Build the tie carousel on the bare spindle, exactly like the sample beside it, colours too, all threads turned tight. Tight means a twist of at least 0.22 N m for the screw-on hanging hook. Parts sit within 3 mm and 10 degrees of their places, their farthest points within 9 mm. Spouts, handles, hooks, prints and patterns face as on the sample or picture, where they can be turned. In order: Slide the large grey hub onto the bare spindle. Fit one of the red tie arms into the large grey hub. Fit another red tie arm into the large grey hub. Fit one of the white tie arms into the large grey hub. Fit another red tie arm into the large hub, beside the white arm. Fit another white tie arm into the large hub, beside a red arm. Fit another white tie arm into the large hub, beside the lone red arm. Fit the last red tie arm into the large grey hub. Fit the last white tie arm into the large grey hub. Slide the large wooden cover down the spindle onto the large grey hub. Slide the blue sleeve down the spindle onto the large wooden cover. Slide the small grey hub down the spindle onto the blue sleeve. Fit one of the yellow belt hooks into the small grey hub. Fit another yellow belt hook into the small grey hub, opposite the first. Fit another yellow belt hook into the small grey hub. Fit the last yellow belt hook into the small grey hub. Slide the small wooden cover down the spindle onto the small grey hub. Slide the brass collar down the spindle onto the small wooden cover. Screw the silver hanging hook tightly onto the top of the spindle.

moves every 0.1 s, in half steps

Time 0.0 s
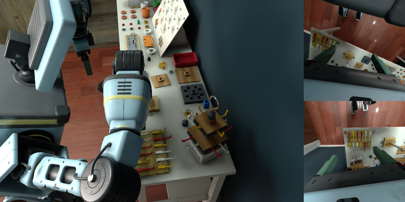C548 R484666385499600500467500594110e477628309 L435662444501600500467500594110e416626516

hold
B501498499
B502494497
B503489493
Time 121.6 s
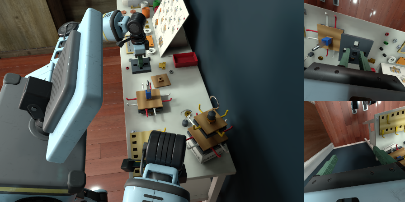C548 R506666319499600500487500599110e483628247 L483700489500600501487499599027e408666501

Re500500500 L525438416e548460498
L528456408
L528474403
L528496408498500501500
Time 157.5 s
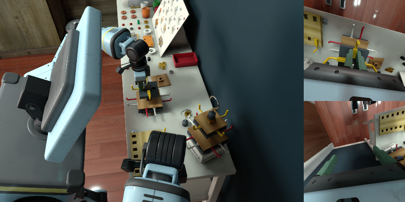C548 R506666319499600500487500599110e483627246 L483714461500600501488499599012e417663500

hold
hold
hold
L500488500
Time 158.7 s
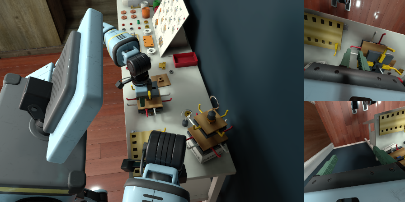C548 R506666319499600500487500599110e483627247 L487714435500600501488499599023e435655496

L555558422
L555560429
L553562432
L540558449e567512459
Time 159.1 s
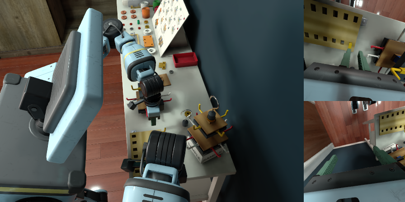C548 R506666319499600500487500599110e483627247 L497726419500600501488499599023e456655486

L522550472e539512474
L509534491
L504518498
L500506500
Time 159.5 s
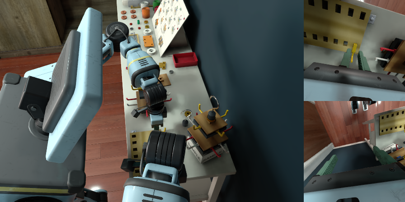C548 R506666319499600500487500599110e483627247 L499732417500600500488500599023e462657482

hold
hold
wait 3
L500518500
L500534500
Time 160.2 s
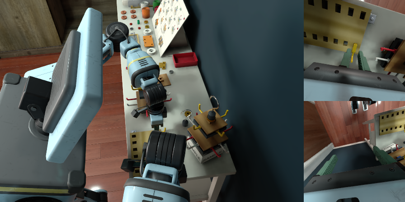C548 R506666319499600500487500599110e483627247 L499734417500600500488500599023e462658482

L500540500
L500536500
L500522500
L500510500
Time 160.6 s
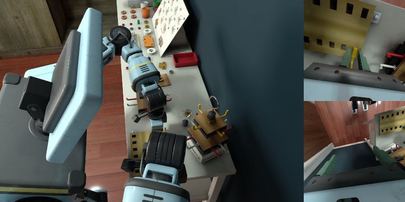C548 R506666319499600500487500599110e483627247 L499741417500600500488500599023e463662482

hold
hold
L500498500499500498477
hold
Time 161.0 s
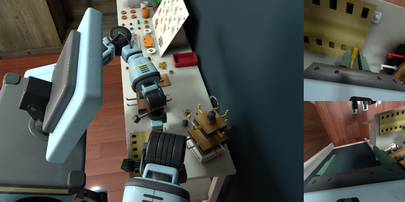C548 R506666319499600500487500599110e483627247 L499741417500600500488500599017e463662482

hold
hold
hold
hold
L500482500
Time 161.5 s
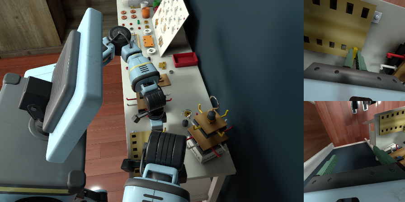C548 R506666319499600500487500599110e483627247 L499741417501600500488500599011e463662482

L501462502
L504440514e484468507
L508426527
L513426549
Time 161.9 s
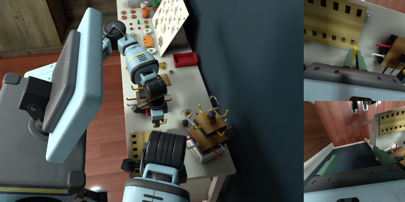C548 R506666319499600500487500599110e483627247 L501727421501600500488500599011e459656484

L520436568
L524438577
L522438578
L520440577e460486518
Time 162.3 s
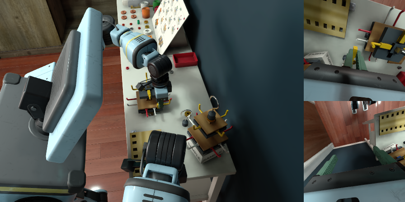C548 R506666319499600500487500599110e483627247 L506713438501600500488500599011e449654490

L514444579e463486515
L503448584e456492518
L489460586
L473482576
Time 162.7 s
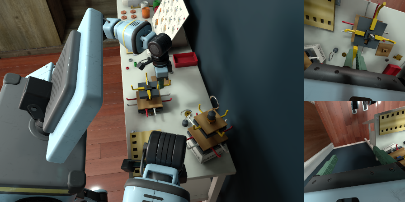C548 R506666319499600500487500599110e483627246 L505703456501600500488500599011e439652494

L461508559503498501500
L470524536
L487532515
L497522503
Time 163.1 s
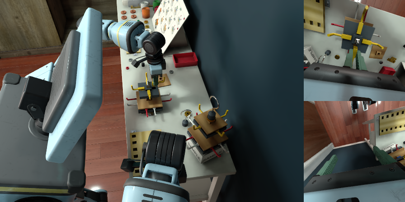C548 R505666319499600500487500599110e483627247 L500708463500600501487499599011e431657497

hold
hold
hold
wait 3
L500502500
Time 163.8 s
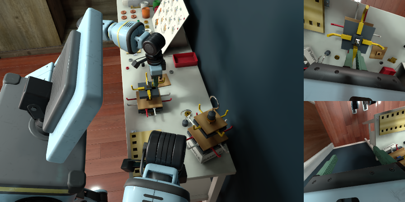C548 R506666319499600500487500599110e483627247 L500708463500600501487499599011e431657497

L500506500500502500500
L499510498
L499512498
L500512500
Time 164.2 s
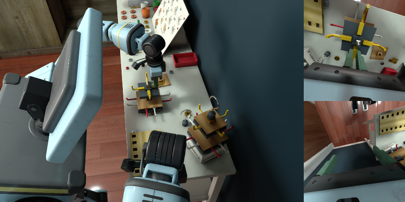C548 R506666319499600500487500599110e483627247 L500711463500600501488499599011e431658497

L501510502
L500510500
L500510500
L500512500
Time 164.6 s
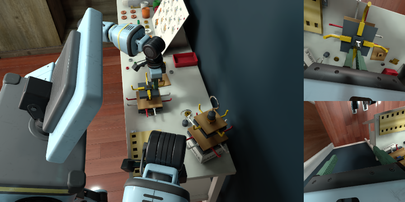C548 R506666319499600500487500599110e483627247 L500713463500600501488499599011e431658498

L500512500
L500508500
hold
hold
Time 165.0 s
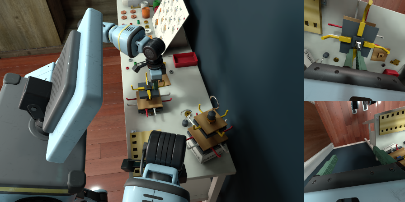C548 R506666319499600500487500599110e483627247 L500714463500600501488499599011e431659498

L500500500498500501512
hold
L500500500500500500500
hold
L500496500
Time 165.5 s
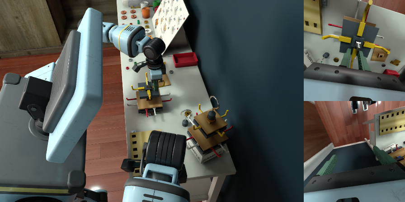C548 R506666319499600500487500599110e483627247 L500714463500600500488500599023e431659498

L500482500
L502464504
L505456526500498500500
L507462554500496500521e487492501
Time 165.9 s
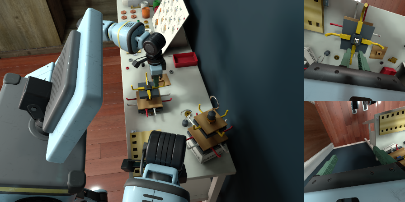C548 R506666319499600500487500599110e483627247 L501708465500600501487499599023e430658498

L511494576500494500500e484498503
L513532586500494500500
L513554586500494500500
L514560584502492499500
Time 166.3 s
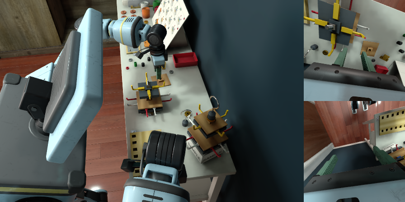C548 R506666319499600500487500599110e483627247 L503712483500600500483500599044e427659498

L513564582502492499500
L512564580502494499500
L511564572500494500500
L509562564500494500500
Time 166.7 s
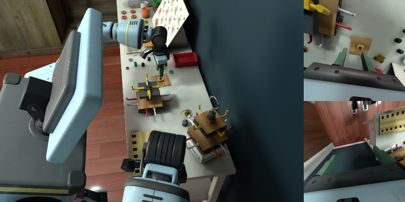C548 R506666319499600500487500599110e483627247 L506726500499600500478500598044e429663498

L508554541e512506497
L503540516
L502522504
hold
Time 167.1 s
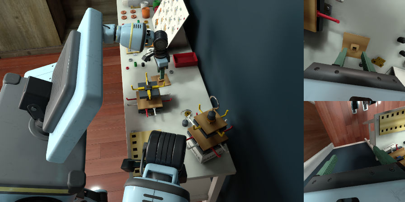C548 R506666319499600500487500599110e483627247 L507735505499600500477500597044e431664498

hold
hold
hold
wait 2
L500516500
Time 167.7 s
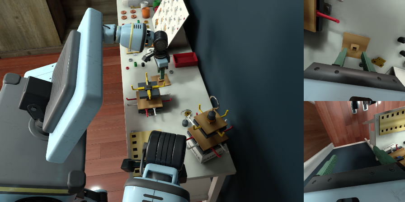C548 R506666319499600500487500599110e483627247 L507735505500600500477499597044e431664498

L500534500
L500542500
L500536500
L500522500
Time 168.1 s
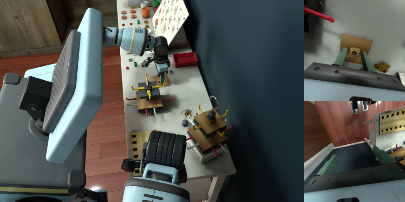C548 R506666319499600500487500599110e483627247 L507743505499600500477500597044e433667498

hold
hold
L499500498500500500460
L500500500500500500460
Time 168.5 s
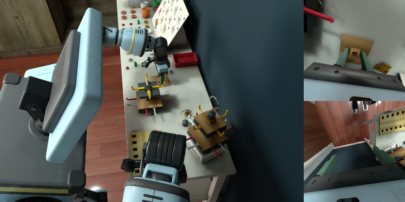C548 R506666319499600500487500599110e483627247 L507744505500600500477500597031e433667498

L500500500500500500462
hold
hold
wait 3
L500480500
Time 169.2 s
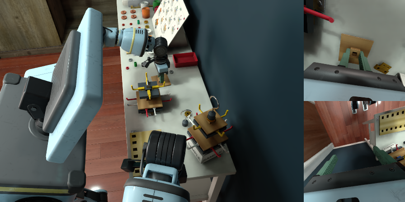C548 R506666319499600500487500599110e483627247 L507744505500600500477500597027e433667498

L501456497
L501430484
L503414468500502500500e490474502
L503408454500504500500e494470501
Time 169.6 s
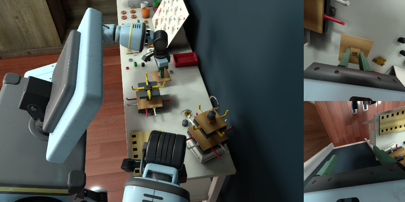C548 R506666319499600500487500599110e483627247 L507730502500600501477499597027e430663498

L504408446500506500500
L504408441500506500500
L501410440
L495414436498504501500
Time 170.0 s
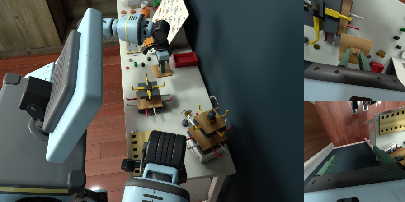C548 R506666319499600500487500599110e483627247 L508710489501600501480499598027e430658498

L486420431499506503500
L471436423501506502500e497478497
L455454420500506500500e483484501
L443476423498506501500
